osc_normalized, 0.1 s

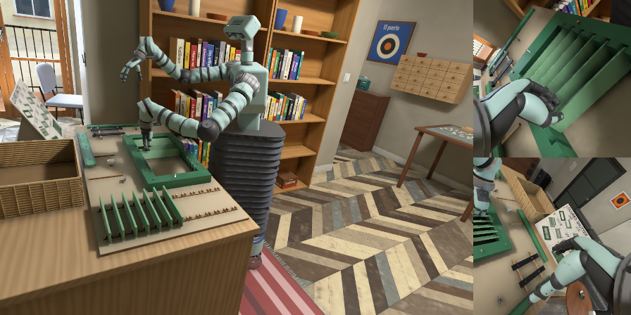R 613 -24 301, 0 0 -100, 70 72 0, 81, tips 13 -10 103, 18 89 104, 3 90 105. L 480 284 57, -13 31 -94, -38 86 34, 10, tips 13 -27 104, 20 -52 105, 5 -48 103. Base. Camera 275 1520 600, -15 -90 -40, -99 11 13

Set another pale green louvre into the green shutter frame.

[0.003, 0.000, -0.002, 0.000, 0.000, 0.000, -1.00, 0.000, 0.000, 0.000, 0.000, 0.000, 0.000, 0.000, 0.000, 0.000, 0.004, -0.004, 0.062, -0.004, -0.001, 0.014, 0.64, 0.000, 0.000, 0.000, 0.000, 0.000, 0.000, 0.000, -0.007, 0.002, 0.000, 0.000, 0.000]
